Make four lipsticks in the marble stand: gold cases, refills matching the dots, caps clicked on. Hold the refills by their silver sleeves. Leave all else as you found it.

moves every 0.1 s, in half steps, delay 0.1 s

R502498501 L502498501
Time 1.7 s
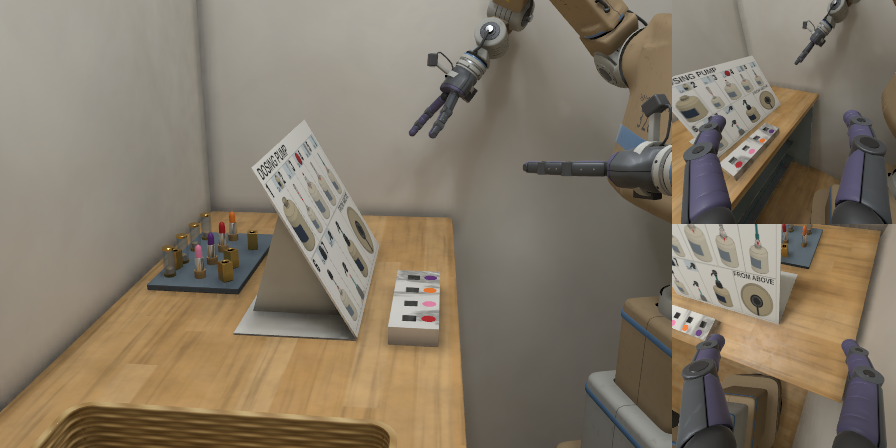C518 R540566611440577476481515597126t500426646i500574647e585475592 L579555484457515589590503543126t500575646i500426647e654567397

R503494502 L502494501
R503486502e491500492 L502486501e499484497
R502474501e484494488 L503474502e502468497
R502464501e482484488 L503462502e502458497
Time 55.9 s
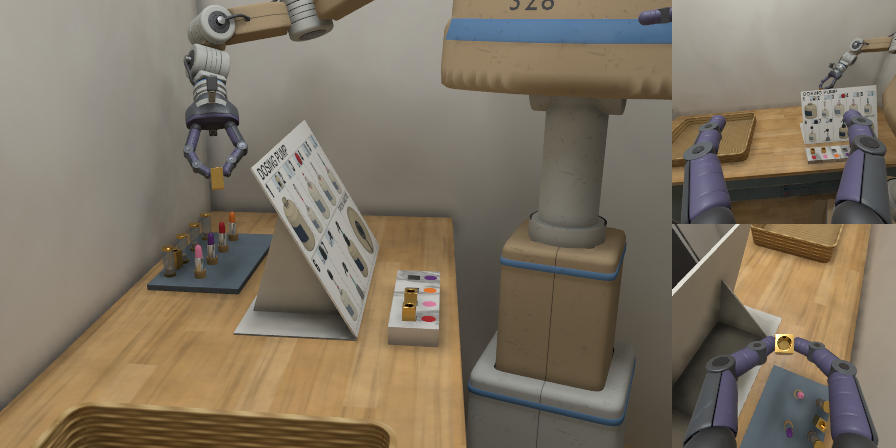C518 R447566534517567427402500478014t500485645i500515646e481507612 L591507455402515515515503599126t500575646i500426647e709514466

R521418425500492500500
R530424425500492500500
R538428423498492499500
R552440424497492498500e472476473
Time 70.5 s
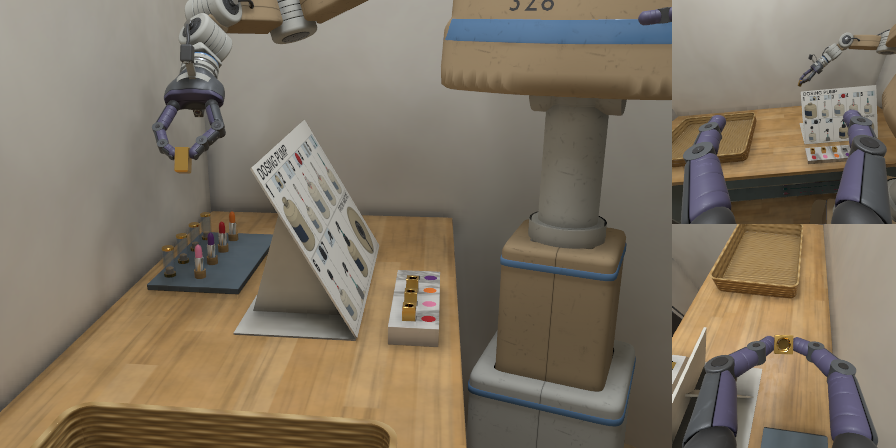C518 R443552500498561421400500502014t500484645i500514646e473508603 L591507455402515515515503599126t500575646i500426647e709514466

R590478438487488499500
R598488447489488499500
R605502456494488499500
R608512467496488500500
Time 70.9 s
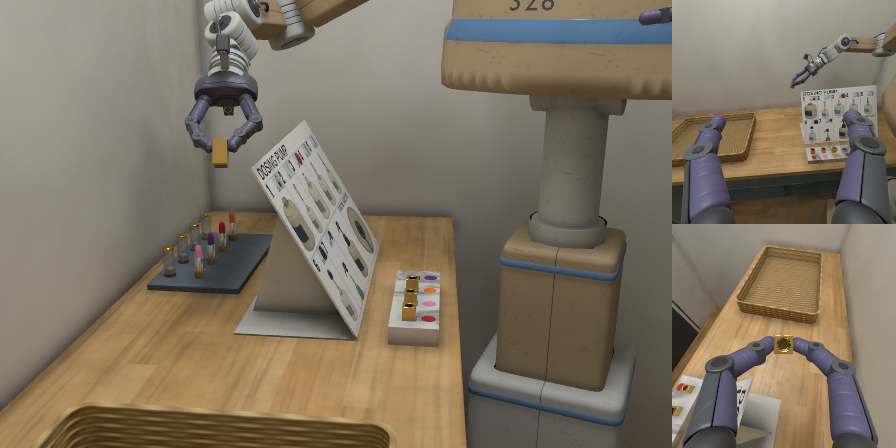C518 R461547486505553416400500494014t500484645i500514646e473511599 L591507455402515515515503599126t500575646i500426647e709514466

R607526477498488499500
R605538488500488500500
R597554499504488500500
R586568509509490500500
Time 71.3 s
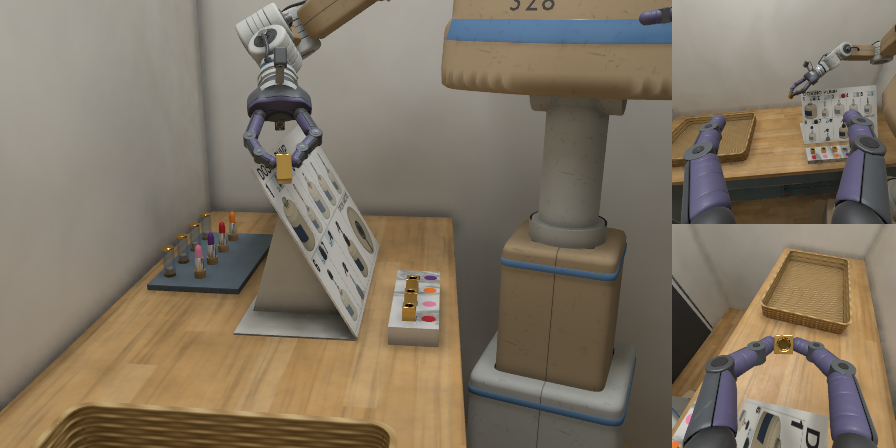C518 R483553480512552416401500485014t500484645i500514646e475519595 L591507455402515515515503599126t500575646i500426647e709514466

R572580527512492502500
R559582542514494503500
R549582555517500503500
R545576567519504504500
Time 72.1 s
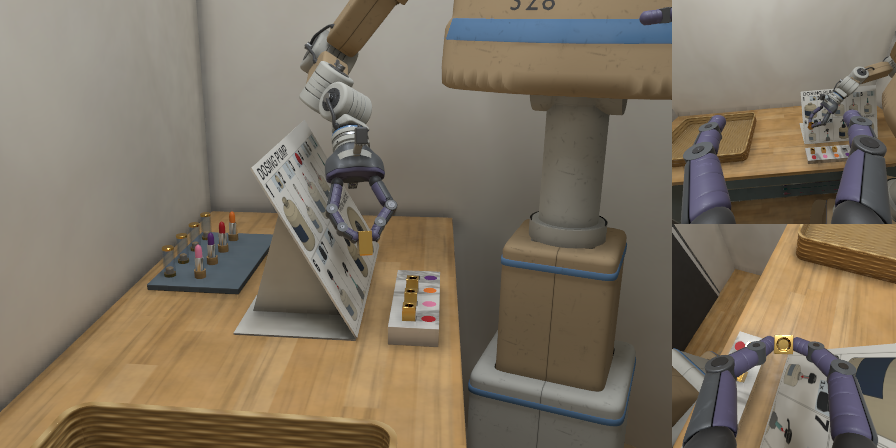C518 R509585500511570430401500485014t500484645i500514646e494529606 L591507455402515515515503599126t500575646i500426647e709514466

R556544589521518503500
R556540589520520502500
R552540587521520500500
R551538581519520499500
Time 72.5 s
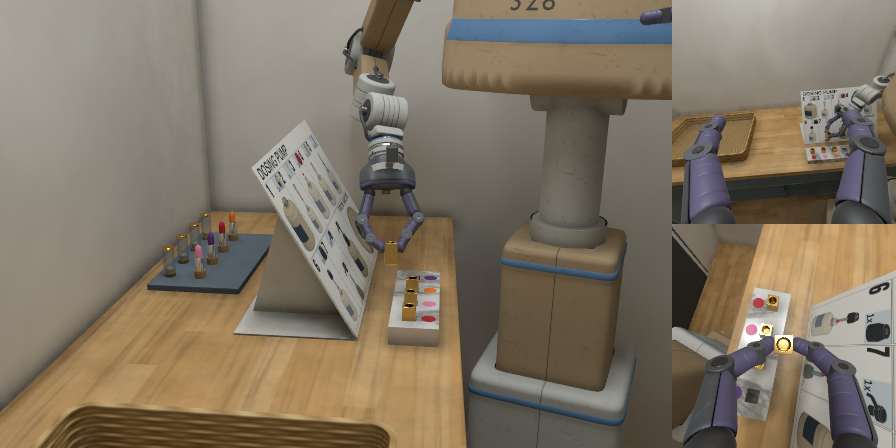C518 R520595519501580440400500498014t500484645i500514646e516528618 L591507455402515515515503599126t500575646i500426647e709514466

R543534567516516500500
R532528553512512500500
R520522534507508499500
R510518519504506500500
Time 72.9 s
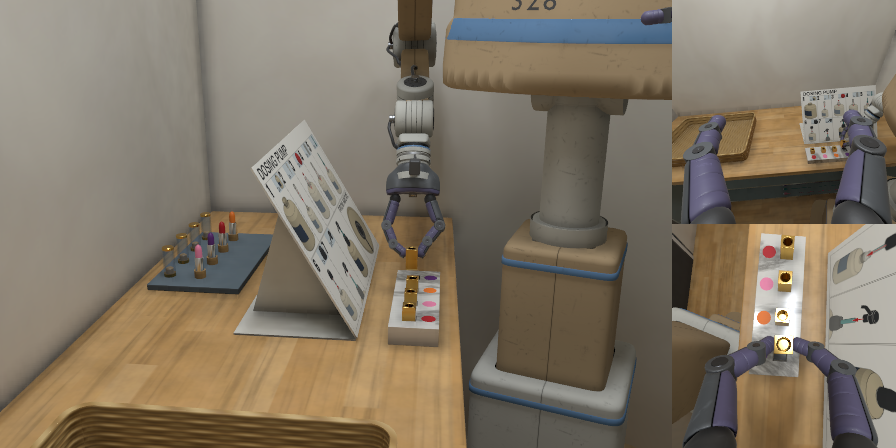C518 R529603533495587450401500510014t500484645i500514646e536523624 L592507455402515515515503599126t500575646i500426647e709514466

R502510508
hold
hold
hold
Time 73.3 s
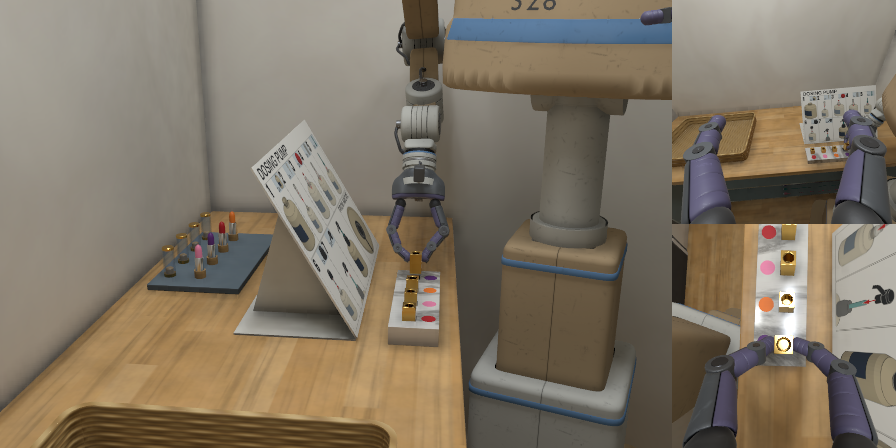C518 R530606536494588452401500513014t500484645i500514646e540522624 L592507455402515515515503599126t500575646i500426647e709514466

hold
hold
R496498500
R495500502
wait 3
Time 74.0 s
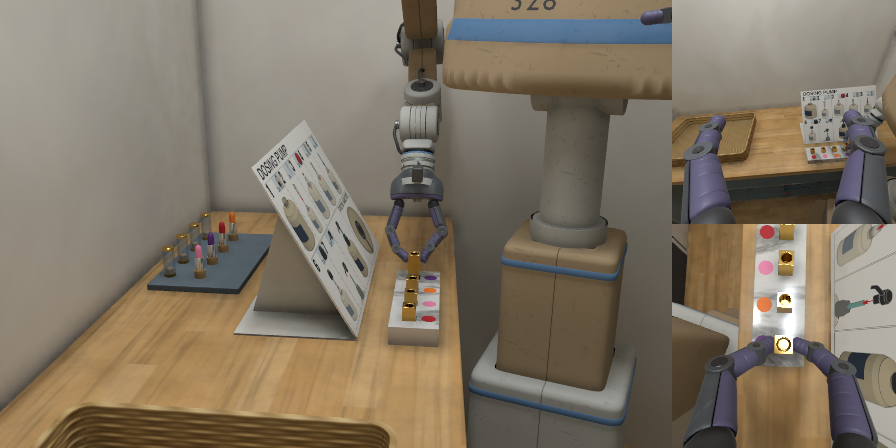C518 R530606536494588452401500513014t500484645i500514646e539523623 L592507455402515515515503599126t500575646i500426647e709514466

R498498499500498500500
R498500499
R498504499500498500500
R497508501500498500500
R497508501
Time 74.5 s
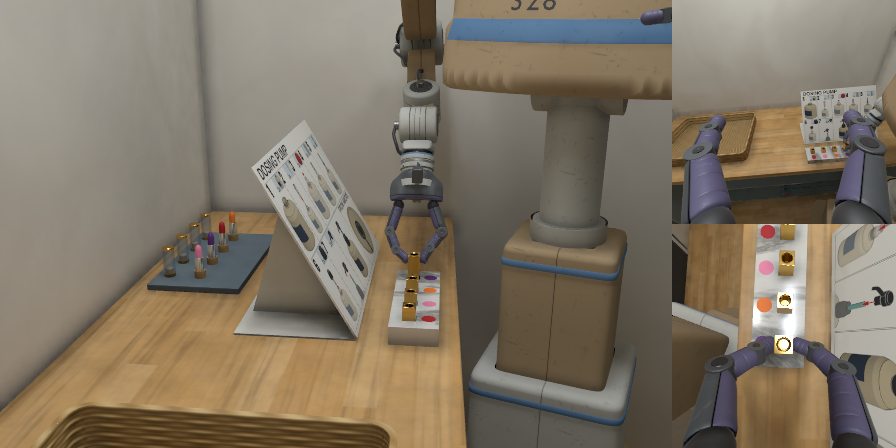C518 R530607535494588452401500512014t500484645i500514646e539523623 L592507455402515515515503599126t500575646i500426647e709514466

R499508502
R499508502
R499508502
R499508502
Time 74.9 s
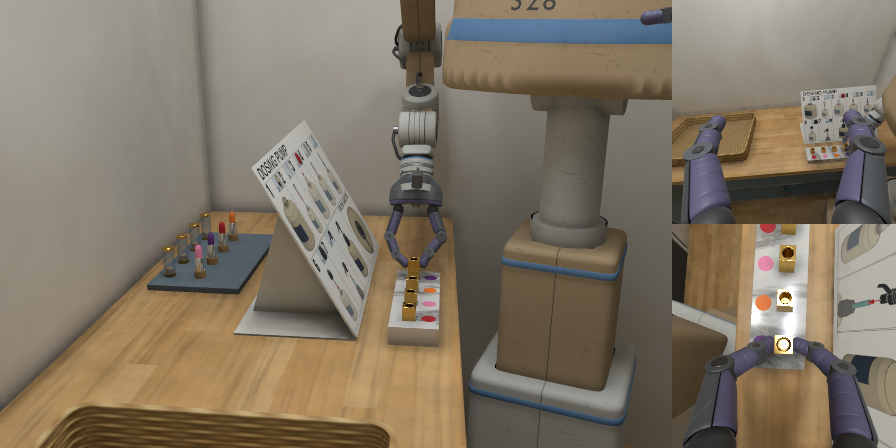C518 R529609535495588452401500511014t500484645i500514646e538524623 L592507455402515515515503599126t500575646i500426647e709514466

R499510502
R499510502
R500508500
R500506500
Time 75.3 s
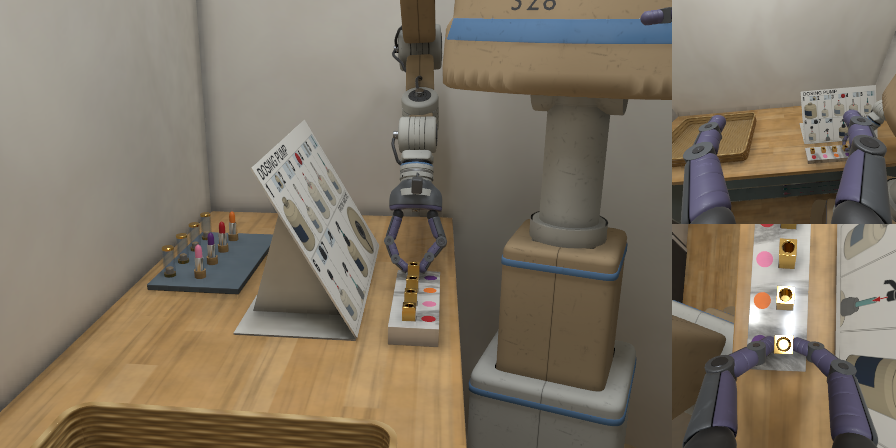C518 R529611535495588452401500511014t500484645i500514646e538525622 L592507455402515515515503599126t500575646i500426647e709514466

hold
R497500501
hold
hold
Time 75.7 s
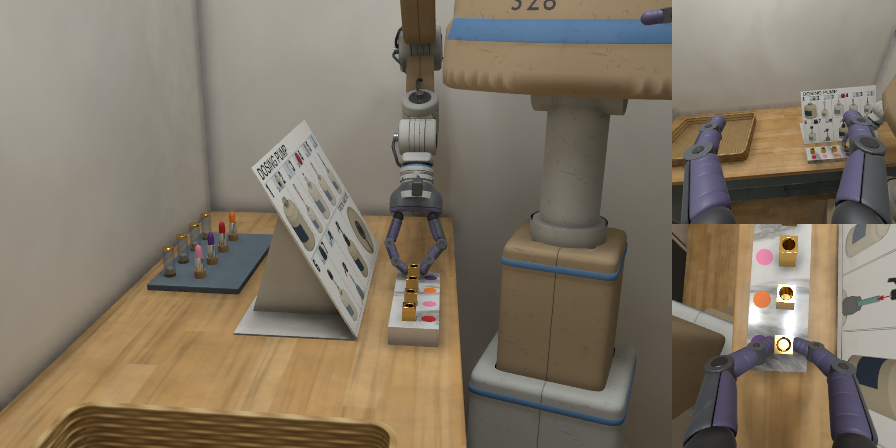C518 R530612535495588452401500511013t500484645i500514646e538526622 L592507455402515515515503599126t500575646i500426647e709514466

Rt500512495i500483493
R497498501t500501500i500498500
Rt500498500i500502500
Rt500496500i500504500
Rt500494500i500507500
R500496500t500493500i500508500
R500486500t500496500i500505500
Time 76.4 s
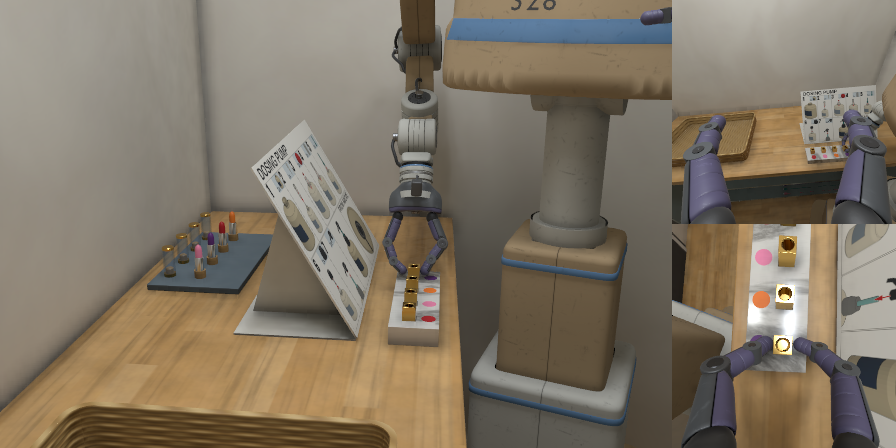C518 R529612535495588452401500511024t500479646i500520646e538526622 L592507455402515515515503599126t500575646i500426647e709514466

R497476496498498499500t500499500
R487468479496494500500
R475464459493488501500
R461460435486482501500
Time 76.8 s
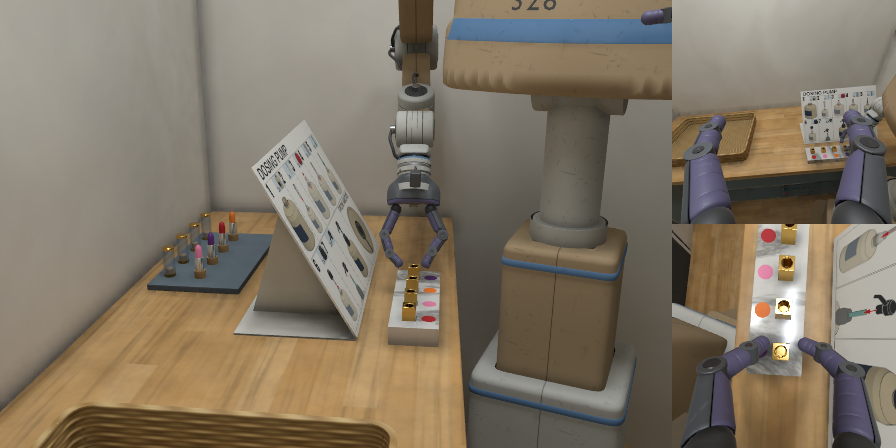C518 R528606532496586450400500508030t500476646i500523646e536525622 L592507455402515515515503599126t500575646i500426647e709514466

R454460419482480499500
R451458415482478499500
R448452416480476498500
R450444422479476497500
